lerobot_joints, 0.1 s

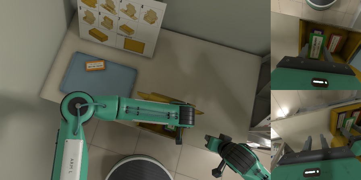R joints 47 37 -51 123 53 -103 65, 516 -146 963, 24 10 -96, 0 99 10, 30. L joints 87 20 -104 96 84 -75 78, 553 23 902, 0 0 -100, 0 100 0, 51. Torso joints 679. Base. Camera 443 180 1798, 21 6 -98, 30 -95 1
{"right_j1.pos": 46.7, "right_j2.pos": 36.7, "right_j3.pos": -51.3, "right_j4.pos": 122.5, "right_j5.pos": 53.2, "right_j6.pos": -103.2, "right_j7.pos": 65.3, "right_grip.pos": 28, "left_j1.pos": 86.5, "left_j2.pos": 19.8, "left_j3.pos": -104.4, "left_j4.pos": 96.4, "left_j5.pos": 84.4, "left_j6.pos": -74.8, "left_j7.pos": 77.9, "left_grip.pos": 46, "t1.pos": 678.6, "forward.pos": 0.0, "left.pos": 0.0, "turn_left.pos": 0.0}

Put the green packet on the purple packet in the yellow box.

{"right_j1.pos": 46.8, "right_j2.pos": 36.7, "right_j3.pos": -51.3, "right_j4.pos": 122.5, "right_j5.pos": 53.2, "right_j6.pos": -103.2, "right_j7.pos": 65.3, "right_grip.pos": 28, "left_j1.pos": 83.4, "left_j2.pos": 19.5, "left_j3.pos": -105.5, "left_j4.pos": 94.5, "left_j5.pos": 81.6, "left_j6.pos": -72.3, "left_j7.pos": 76.8, "left_grip.pos": 38, "t1.pos": 678.6, "forward.pos": -0.1, "left.pos": 0.0, "turn_left.pos": 0.0}
